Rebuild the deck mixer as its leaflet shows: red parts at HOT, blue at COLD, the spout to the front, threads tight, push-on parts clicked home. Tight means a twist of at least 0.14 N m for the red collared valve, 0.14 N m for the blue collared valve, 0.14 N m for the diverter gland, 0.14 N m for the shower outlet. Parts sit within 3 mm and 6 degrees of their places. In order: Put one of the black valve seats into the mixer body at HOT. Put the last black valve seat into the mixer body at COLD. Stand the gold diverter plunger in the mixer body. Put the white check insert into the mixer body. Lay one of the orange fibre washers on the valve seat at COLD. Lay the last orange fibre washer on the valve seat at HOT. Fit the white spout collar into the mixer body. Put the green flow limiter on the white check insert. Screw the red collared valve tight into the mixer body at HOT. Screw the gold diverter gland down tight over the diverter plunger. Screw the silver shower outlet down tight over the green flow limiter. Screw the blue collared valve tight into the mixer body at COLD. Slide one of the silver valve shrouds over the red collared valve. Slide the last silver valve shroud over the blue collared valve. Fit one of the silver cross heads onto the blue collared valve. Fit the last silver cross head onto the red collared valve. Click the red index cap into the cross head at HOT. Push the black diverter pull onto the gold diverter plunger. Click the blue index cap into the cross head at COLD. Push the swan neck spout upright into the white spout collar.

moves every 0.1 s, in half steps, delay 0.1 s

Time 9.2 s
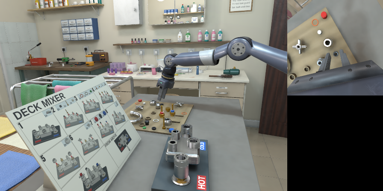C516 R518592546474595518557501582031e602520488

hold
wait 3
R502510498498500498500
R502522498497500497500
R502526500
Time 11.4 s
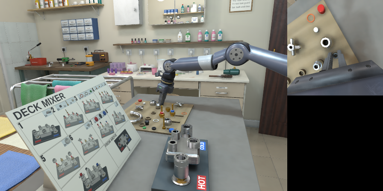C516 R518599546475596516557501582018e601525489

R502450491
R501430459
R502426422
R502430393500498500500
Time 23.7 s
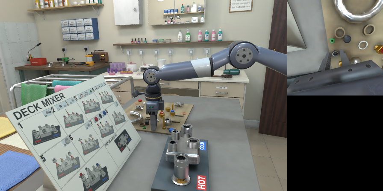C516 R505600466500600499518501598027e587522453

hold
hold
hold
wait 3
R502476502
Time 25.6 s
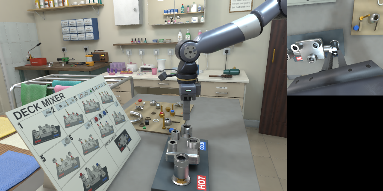C516 R533575428500600500509500600018e610482434

hold
hold
hold
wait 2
R502510502
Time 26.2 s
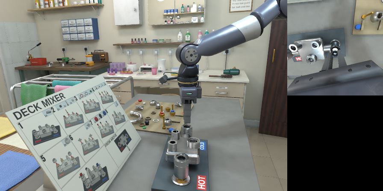C516 R533576427500600499509501600018e610482434

R502520502
R502522502
R502516502
hold
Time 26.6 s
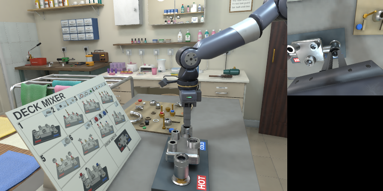C516 R533580427500600499509501600018e608483433

hold
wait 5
R504498501
hold
hold
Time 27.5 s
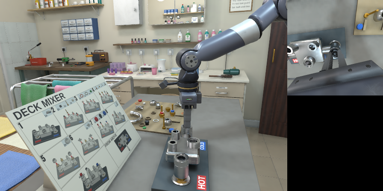C516 R533581427500600499509501600018e609483433

R502498500500500500510
R502498500500500500509
hold
hold
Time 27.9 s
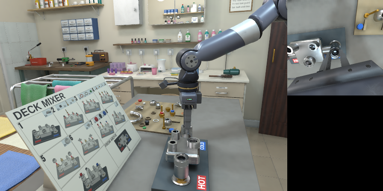C516 R533581427500600499509501600027e609483433

hold
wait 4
R501484506
R497472515
R485472544500504500500
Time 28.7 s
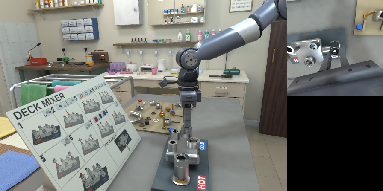C516 R533578429500600499509501600027e609482434

R471480574500506500500
R461490594500506500500
R456498601500508500500
R457506603500508500500
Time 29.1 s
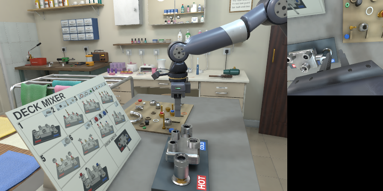C516 R524575447500600499514501599027e604488443

R460512599500508500500
R466520581
R476526560500504502500
R489528533
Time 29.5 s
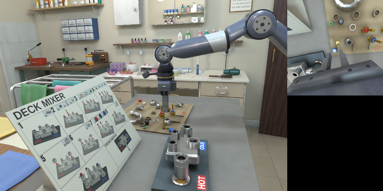C516 R517580465500600499518501598027e597499452

R498528511
R502516500
R502504500
hold
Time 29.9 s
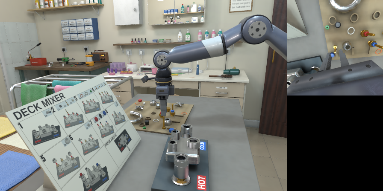C516 R516584466500600499519501598027e596501452

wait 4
R502510502500500500495
R502524502
R502528502
R502522500
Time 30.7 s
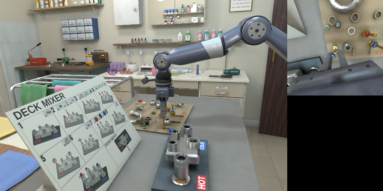C516 R516587466500600499519501598022e595502453

R502516500
R502512500
hold
hold
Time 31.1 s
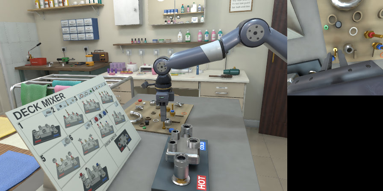C516 R516591466500600499519501598022e595504453

hold
R502498502500500500478
hold
hold
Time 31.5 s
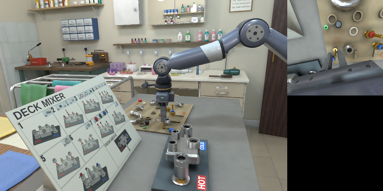C516 R516591466500600499519501598012e594504453

hold
hold
hold
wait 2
R504478499
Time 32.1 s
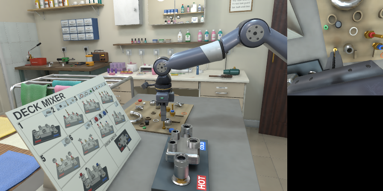C516 R516591466500600499519501598004e595504453

R503458493
R503442467
R503436436
R503436409
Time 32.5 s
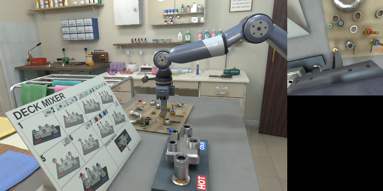C516 R516580459500600499519501598004e597498449

R502444393
R502452385
R504454383500502500500
R504458383
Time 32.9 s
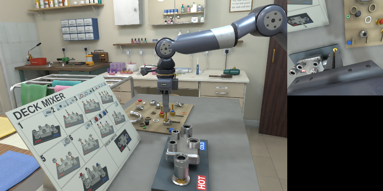C516 R516569434500600500519500598004e599494437

R502462383
R503470381
R504476385
R505486399
